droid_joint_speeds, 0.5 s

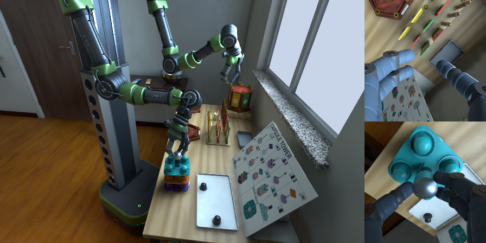R joints -17 8 85 -37 -112 -68, 482 -166 190, 0 0 -100, 24 97 0, 24, tips 0 -23 146, 12 18 147, -12 19 147. L joints 0 13 113 -38 -105 -138, 513 289 386, -9 4 -100, 48 88 -1, 28, tips 0 23 146, 12 -22 147, -12 -22 146. Torso joints 792. Base. Camera 809 -675 722, -44 73 -53, 85 53 3

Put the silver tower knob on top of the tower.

[0.10, -0.13, 0.21, 0.12, 0.31, -0.44, 0.70, 0.000, -0.019, 0.001, 0.000, 0.019, 0.000, 0.000, 0.020, 0.000, -0.02, -0.12, -0.26, 0.52, -0.07, 0.72, 0.78, 0.000, 0.000, 0.000, 0.000, 0.000, 0.000, 0.000, 0.000, 0.000, 0.000, 0.000, 0.000, 0.000]
